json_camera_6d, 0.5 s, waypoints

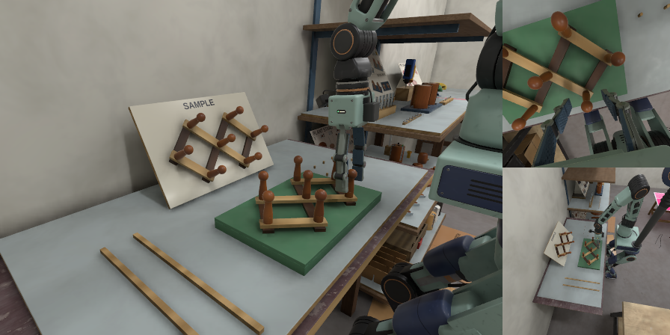R 221 22 650, 8 95 30, 67 -27 69, 70. Base. Camera 1073, 0 -93 -36
{"arm": {"position": [0.221, 0.022, 0.650], "rotation": [-0.740, -0.144, 0.657, 0.668, -0.271, 0.694], "gripper": 0.070}, "base": [0.000, 0.000, 0.000]}

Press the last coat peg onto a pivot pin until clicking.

{"arm": {"position": [0.185, -0.079, 0.620], "rotation": [-0.741, -0.144, 0.656, 0.667, -0.271, 0.694], "gripper": 0.070}, "base": [0.000, 0.000, 0.000]}
